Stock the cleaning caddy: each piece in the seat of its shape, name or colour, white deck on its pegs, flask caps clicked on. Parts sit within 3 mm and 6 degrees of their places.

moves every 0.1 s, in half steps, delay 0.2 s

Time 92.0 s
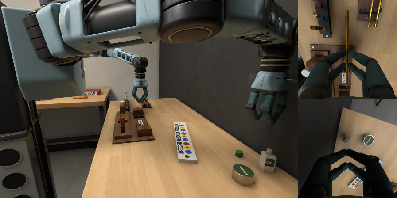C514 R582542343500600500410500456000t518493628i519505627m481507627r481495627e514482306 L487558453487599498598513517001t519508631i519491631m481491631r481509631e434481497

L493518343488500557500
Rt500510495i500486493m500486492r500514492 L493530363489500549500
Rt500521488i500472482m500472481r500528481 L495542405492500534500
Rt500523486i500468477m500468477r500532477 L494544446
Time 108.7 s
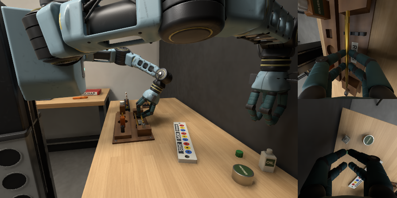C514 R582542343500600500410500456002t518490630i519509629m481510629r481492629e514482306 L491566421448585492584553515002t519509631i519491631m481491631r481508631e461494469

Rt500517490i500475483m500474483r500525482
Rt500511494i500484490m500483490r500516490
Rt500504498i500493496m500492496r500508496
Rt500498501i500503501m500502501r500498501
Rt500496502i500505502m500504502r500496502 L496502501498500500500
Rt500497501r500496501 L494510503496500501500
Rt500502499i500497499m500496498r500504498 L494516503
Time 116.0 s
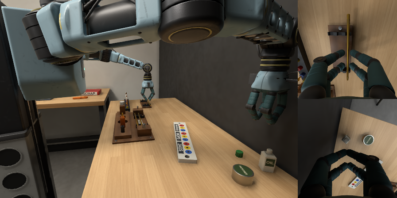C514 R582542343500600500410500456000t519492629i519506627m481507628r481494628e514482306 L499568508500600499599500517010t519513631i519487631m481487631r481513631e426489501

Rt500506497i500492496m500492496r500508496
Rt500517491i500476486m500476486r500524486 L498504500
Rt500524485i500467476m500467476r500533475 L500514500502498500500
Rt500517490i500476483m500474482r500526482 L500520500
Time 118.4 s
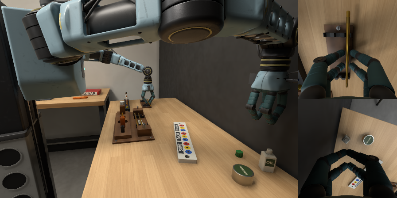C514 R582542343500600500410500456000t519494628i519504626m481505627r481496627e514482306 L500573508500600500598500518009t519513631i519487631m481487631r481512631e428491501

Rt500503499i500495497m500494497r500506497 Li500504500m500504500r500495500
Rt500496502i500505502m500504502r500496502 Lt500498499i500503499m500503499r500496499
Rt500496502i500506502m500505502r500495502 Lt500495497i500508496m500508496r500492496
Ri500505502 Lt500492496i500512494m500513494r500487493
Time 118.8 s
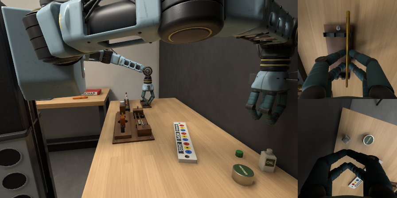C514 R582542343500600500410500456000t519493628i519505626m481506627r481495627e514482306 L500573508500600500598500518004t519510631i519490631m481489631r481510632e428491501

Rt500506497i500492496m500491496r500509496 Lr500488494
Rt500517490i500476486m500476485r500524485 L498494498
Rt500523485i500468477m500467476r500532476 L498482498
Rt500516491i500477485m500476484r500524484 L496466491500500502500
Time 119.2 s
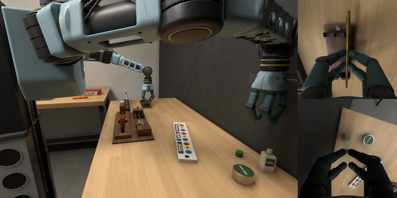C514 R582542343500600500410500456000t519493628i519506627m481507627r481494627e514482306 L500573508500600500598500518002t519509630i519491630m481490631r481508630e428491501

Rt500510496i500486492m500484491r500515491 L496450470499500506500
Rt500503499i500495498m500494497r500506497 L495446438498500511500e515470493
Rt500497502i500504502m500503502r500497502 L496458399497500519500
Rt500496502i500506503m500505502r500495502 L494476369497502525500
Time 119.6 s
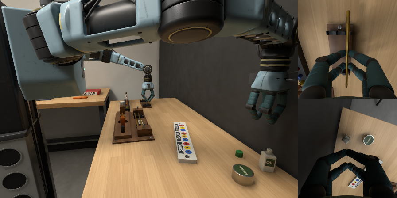C514 R582542343500600500410500456000t519494628i519504626m481506627r481495627e514482306 L499568505498600500598502518002t519509630i519491630m481490631r481508630e427488501

Ri500505502 L493490351495500527500
Rt500501500i500499500m500498500r500502500 L492496345495500529500
Rt500513493i500482490m500482490r500518490 L489500343495500529500
Rt500522487i500469479m500469479r500531479 L489500341493500530500
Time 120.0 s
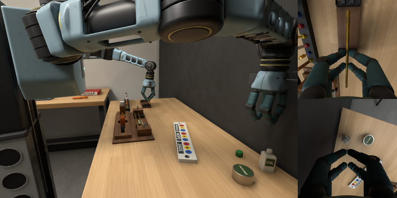C514 R582542343500600500410500456003t519490630i519509629m481510629r481491629e514482306 L499563484485599498597515517002t519509630i519491630m481490631r481508630e436485496

Rt500520487i500472479m500471479r500529478 L491500341493500530500
Rt500513493i500481488m500480488r500520487 L491500341493500530500e579514422
Rt500506497i500490494m500489494r500511494 L491500343493500530500
Rt500500501i500499499m500498499r500502499 L490502347495500527500
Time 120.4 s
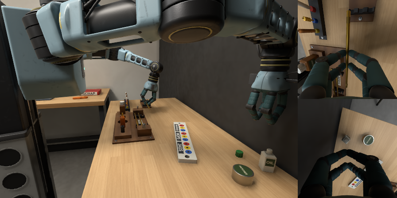C514 R582542343500600500410500456000t519494628i519504627m481506627r481496627e514482306 L497563457468595495593532517002t519509630i519491630m481490631r481508630e449487486

Rt500496502i500505502m500504502r500496502 L489504355495500525500
Rt500496502i500505502m500504502r500496502 L491508376494500523500
L491516410495500517500
Rt500507497i500491496m500490495r500510495 L494518444
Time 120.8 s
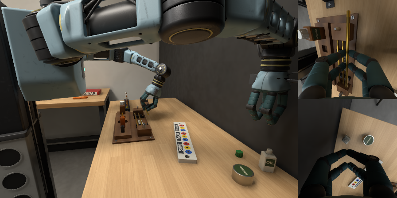C514 R582542343500600500410500456000t519492629i519507628m481508628r481493628e514483306 L496564432453588493587547516002t519509630i519491630m481490631r481508630e460491471

Rt500518490i500476485m500475484r500525484 L495514474
Rt500524485i500468477m500468476r500532476 L496506491498498500500
Rt500516490i500476484m500475483r500525483
Rt500510495i500485492m500484491r500516491
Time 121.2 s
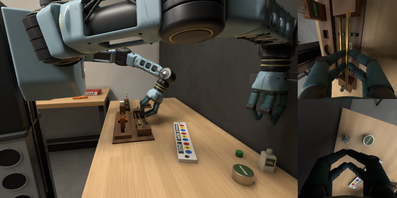C514 R582542343500600500410500456000t519494628i519505627m481506627r481495627e514483306 L496566422448585492584553515002t519509630i519491630m481490631r481508630e463495466

Rt500503499i500494498m500493497r500507497
Rt500497502i500504502m500503502r500497502
Rt500496502i500505502m500504502r500496502
hold
Rt500505498i500493497m500493496r500507496
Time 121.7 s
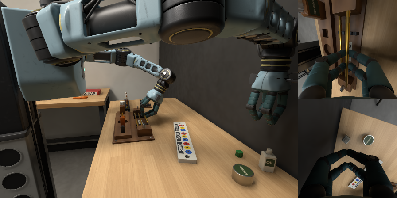C514 R582542343500600500410500456000t519492629i519506628m481508628r481494629e514483306 L496566422448585491583553515002t519509630i519491630m481490631r481508630e463495466

Rt500516491i500477486m500478486r500522485 Lt500494498m500513494
Rt500523485i500468476m500468476r500532475
Rt500518488i500474481m500474481r500526480
Rt500511494i500483489m500482489r500518489
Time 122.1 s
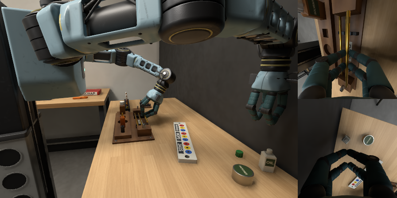C514 R582542343500600500410500456000t519494628i519504627m481506627r481496627e514483306 L496566422448585491583553515002t519509630i519491630m481490631r481508630e463495466

Rt500505497i500492495m500491495r500509495
Rt500498501i500501501m500501501r500499501
Rt500496502i500506502m500505502r500495502
Rt500496502
Rt500499500i500501500m500500499r500500499
Rt500512494i500484491m500483491r500517490
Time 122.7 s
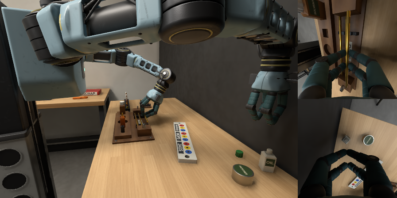C514 R582542343500600500410500456000t519491629i519507628m481509628r481493628e514483306 L496566422448585491583553515002t519509630i519491630m481490631r481508630e463495466

Rt500522487i500470480m500470480r500530479
Rt500521487i500471479m500470479r500529478
Rt500515491i500478485m500477484r500523484
Rt500509495i500487492m500486491r500515491 L496506501
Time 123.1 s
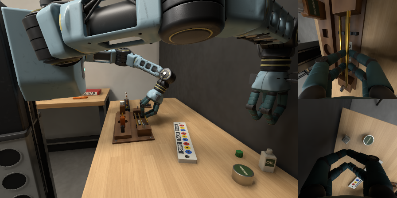C514 R582542343500600500410500456000t519494628i519504626m481505627r481496627e514483306 L496566422448585491583553515002t519509630i519491630m481490631r481508630e463495466

Rt500503499i500496498m500495497r500506497 L496514501
Rt500496502i500505502m500504502r500496502 L496518501
Rt500495502i500506502m500505502r500494502 L496518501500498500500
Ri500505502r500495502 L496518501
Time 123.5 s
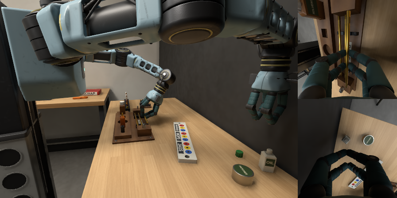C514 R582542343500600500410500456000t519492629i519506627m481508628r481494628e514483306 L495569422448585491583553515002t519509630i519491630m481490631r481508630e463496465

Rt500503499i500496499m500495498r500504498 L496518501
Rt500515493i500480490m500479489r500521489 L498520500
Rt500524486i500468478m500467477r500533477 L498520500
hold
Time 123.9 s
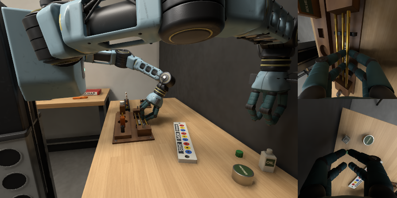C514 R582542343500600500410500456000t519493628i519505627m481506627r481494627e514483306 L495572422448585490583553516002t519509630i519491630m481490631r481508630e463498465

Rt500514492i500480486m500478486r500522486
Rt500508496i500488493m500487492r500513492
Rt500502499i500497498m500496498r500504498
Rt500495502i500506502m500505502r500495502
Ri500506502m500505502r500495502
Ri500505502
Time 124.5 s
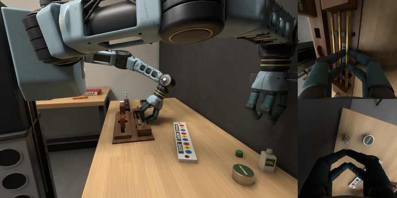C514 R582542343500600500410500456000t519493628i519505627m481507627r481495627e514483306 L495573422448585490583553516002t519509630i519491630m481490631r481508631e463499464

Rt500502500i500499500m500498500r500502500
Rt500513494i500482491m500481490r500518490
Rt500523487i500469480m500469479r500531479
Rt500521486i500470478m500470477r500530477
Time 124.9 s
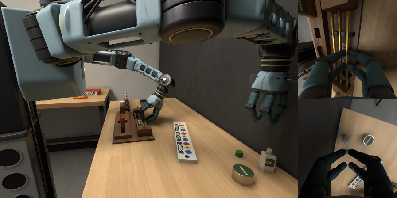C514 R582542343500600500410500456002t519491630i519508628m481509629r481492629e514483306 L495573422448585490583553516002t519509630i519491630m481490631r481508631e463499464

Rt500516491i500478485m500476484r500524484
Rt500509495i500486492m500485491r500515491
Rt500503499i500495497m500494497r500506497
Rt500496502i500505502m500504502r500497502
Rt500496502i500506502m500505502r500495502
hold
Rt500506497i500492496m500491495r500509495
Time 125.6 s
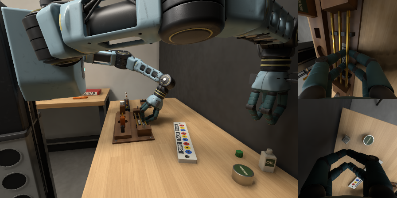C514 R582542343500600500410500456000t519491630i519507628m481509628r481493628e514483306 L495573422448585490583553516002t519509630i519491630m481490631r481508631e463499464

Rt500517491i500476486m500475485r500524485
Rt500523485i500468477m500467476r500532476
Rt500518489i500474482m500473481r500527481
Rt500512493i500483489m500481488r500519488
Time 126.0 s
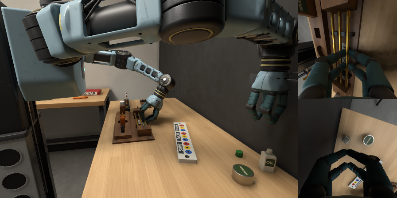C514 R582542343500600500410500456000t519493628i519504626m481506627r481495627e514483306 L495573422448585490583553516002t519509630i519491630m481490631r481508631e463499464

Rt500505497i500491495m500490495r500510494
Rt500499501i500501500m500499500r500501500
Rt500496502i500506502m500505502r500496502
Rt500496502r500496502
Ri500504502
Rt500508496i500490495m500489494r500511494
Rt500519490i500475485m500474484r500526483
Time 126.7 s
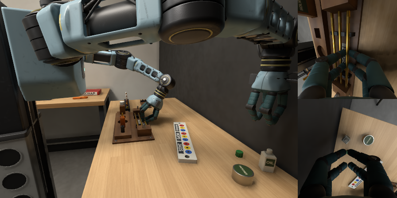C514 R582542343500600500410500456004t519489630i519509628m481510629r481491629e514483306 L495573422448585490583553516002t519509630i519491630m481490631r481508631e463499464

Rt500524486i500468477m500468477r500532476
Rt500519488i500474481m500472480r500528479
Rt500512493i500482488m500481488r500520487
Rt500508496i500488493m500487492r500514492 Lt500496499i500509496m500511495r500491496
R496494501500494500500t500499499i500497498m500496497r500504497 Lt500498500i500503499m500504499r500497499
R496492499500484500500t500480503i500519503m500518503r500482503 Lt500501500i500499500m500499500r500501500
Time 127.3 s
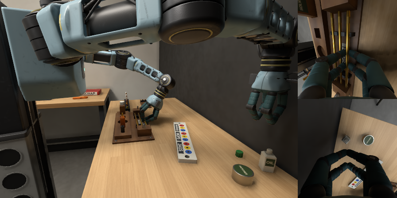C514 R582542343500600500410500456000t519494628i519504626m481506627r481495627e514483306 L495573422448585490583553516002t519509630i519491630m481490631r481508631e463499464

R497504494500464500500t500469504i500536505m500534504r500464504 L505488503t500502500i500498500m500498500r500502500
R498520490500444500500t500469503i500536504m500535504r500464504 L509474506
R498538488500424500500t500481501i500524502m500524502r500475502 L498458531503498493500
R497548486500412500500t500493500i500510500m500510500r500490500 L477446561504496489500r500501500
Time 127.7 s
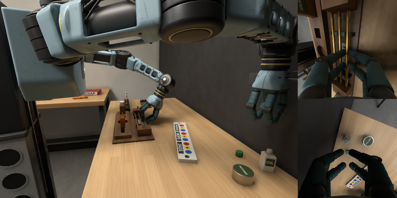C514 R582542343500600500417500445036t519472631i519524630m481525630r481476631e514483306 L496573422448585490583553516006t519511631i519489631m481488631r481510631e463498464

R495548487500412498500t500499500i500502500m500502500 L452442594507492482500t500501500i500499500m500499500r500502500
R496544489500418498500t500501500m500499500r500501500 L436444618506488479500
R497540492502440498500t500502500i500499500 L426446630507488474500t500501500
R501542496500462502500i500498500m500498500r500502500 L429448633507488474500t500501500i500499500
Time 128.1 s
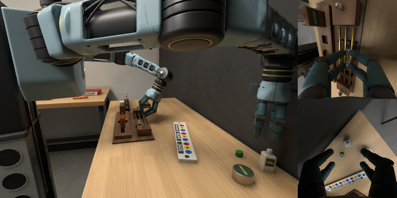C514 R582550340500600500452500412063t519460632i519539631m481540631r481460631e514487304 L492564433454589491586546520007t519512631i519489630m481488631r481512631e454489480

R506536501 L434452636508488476500m500499500e360452601
Rm500498500r500502500 L436454636508488478500e353462584
Rt500501500 L433452634508488478500e340474570
Ri500499500 L431452633510488476500i500499500e335490553
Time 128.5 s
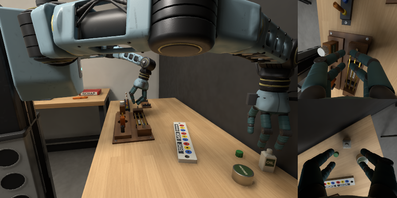C514 R581555339503600501472502404060t519462632i519538631m481539631r481461631e513488303 L479555455470595492591531528009t519513631i519488630m481487631r481512631e431480498

R504506499498496513500 L429450633510486476500
Rt500501500i500499500m500499500r500502500 L429452633510486476500
R504506499 L434456628508488478500
Rm500499500 L439464619509490480500
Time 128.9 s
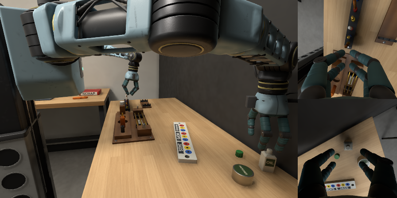C514 R581555339506600502472503404059t519462632i519538631m481538631r481462631e513488302 L468547478486599495592515536010t519513631i519487630m481487631r481513631e402480506

L452480592507492484500
L467496565506494489500
L484504535505496495500
hold
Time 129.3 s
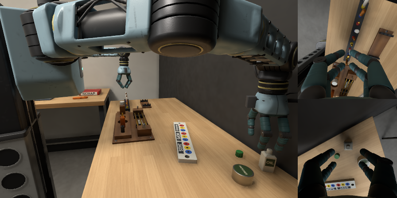C514 R581555340506600502472503404058t519463632i519537631m481537631r481463632e513488302 L458541496499600498591502542010t519513631i519487630m481487631r481513631e382487504

hold
L502502502
hold
hold
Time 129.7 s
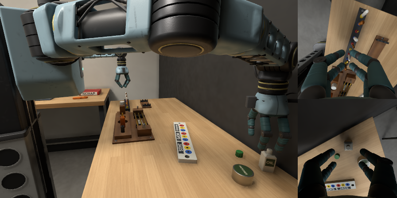C514 R582555340506600502472504404058t519463632i519537631m481537631r481464632e513488302 L456542499500600500590500543010t519513631i519487630m481487631r481513631e380488504

hold
hold
L508500499
hold
L508500499
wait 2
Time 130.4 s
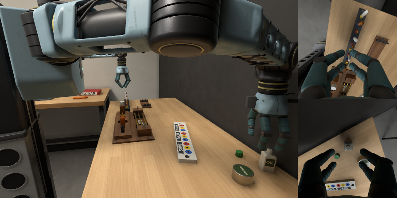C514 R582555340506600502472504404058t519463632i519537631m481537631r481464632e513488302 L457542499500600500590500543010t519513631i519487630m481487631r481513631e381487504

hold
R502508498495496517500
R502510498495496519500
R504512497494496523500
R504514497495496525500
